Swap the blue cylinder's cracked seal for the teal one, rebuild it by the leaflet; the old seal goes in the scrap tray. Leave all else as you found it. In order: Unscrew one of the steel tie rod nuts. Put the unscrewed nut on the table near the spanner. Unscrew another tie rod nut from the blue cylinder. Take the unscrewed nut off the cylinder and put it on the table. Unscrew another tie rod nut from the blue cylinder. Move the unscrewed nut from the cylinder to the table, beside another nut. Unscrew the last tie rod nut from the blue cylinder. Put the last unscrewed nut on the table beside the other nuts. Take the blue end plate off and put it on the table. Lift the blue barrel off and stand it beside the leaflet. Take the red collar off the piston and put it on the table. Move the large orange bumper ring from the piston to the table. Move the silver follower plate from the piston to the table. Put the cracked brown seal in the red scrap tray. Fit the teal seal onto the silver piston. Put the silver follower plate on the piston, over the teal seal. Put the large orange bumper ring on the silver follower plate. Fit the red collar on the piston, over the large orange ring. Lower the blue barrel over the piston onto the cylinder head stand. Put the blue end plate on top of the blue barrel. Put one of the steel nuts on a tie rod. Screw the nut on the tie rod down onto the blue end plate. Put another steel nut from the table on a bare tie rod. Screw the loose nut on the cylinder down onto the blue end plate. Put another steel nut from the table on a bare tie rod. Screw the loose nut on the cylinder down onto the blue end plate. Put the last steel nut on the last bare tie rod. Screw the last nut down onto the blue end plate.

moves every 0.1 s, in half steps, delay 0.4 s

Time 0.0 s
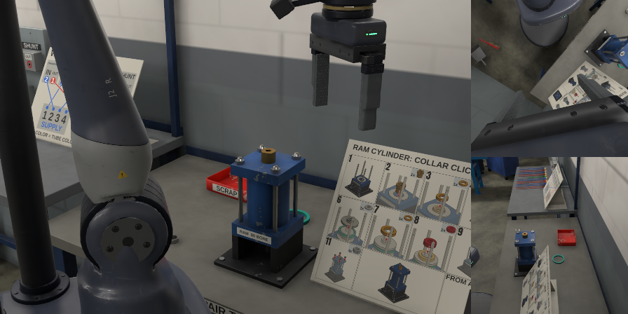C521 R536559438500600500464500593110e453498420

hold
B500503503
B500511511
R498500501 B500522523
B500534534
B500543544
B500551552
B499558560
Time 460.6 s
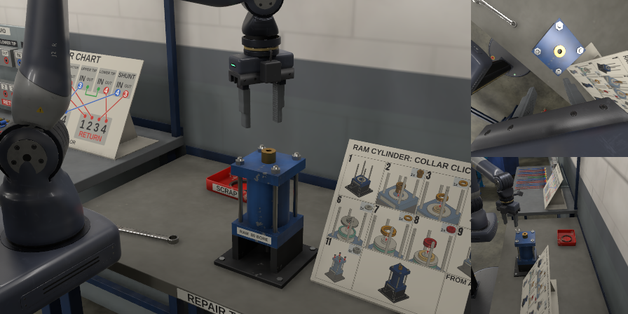C521 R512583509501600500585499552060e432500499

R496494498
hold
hold
hold
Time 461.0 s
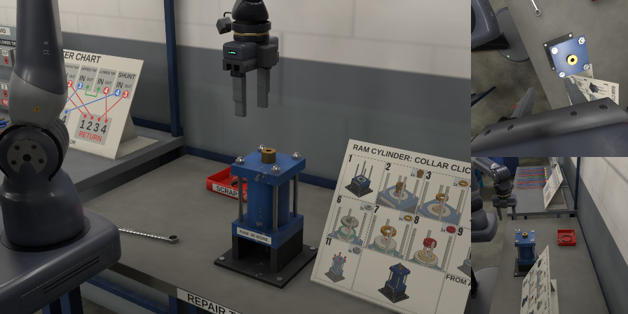C521 R508577508500600500558500581060e426499498

hold
hold
hold
R500502500
hold
R500500500
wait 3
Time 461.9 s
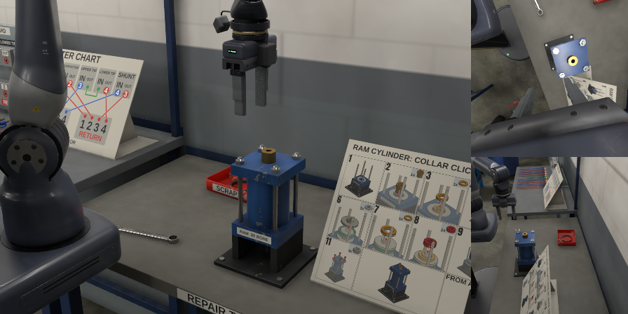C521 R507577508500600500556500583060e425499498

hold
hold
hold
hold
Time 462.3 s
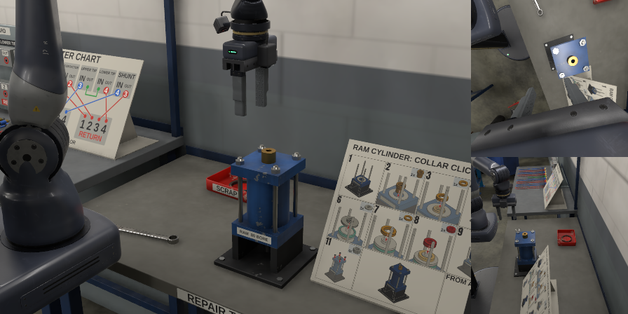C521 R508577508500600500556500583060e425499498

hold
hold
hold
hold
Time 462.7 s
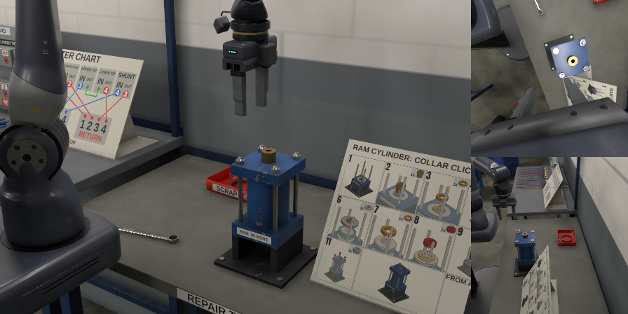C521 R508577508500600500556500583060e425499498

done
